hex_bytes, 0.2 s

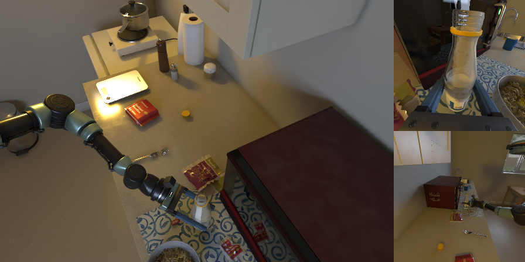R 21 740 263, 86 37 -35, -38 1 -92, 56. Camera 833, -1 78 62, 100 1 0

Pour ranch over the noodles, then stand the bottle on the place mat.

7767F48427DB7FF7FC700
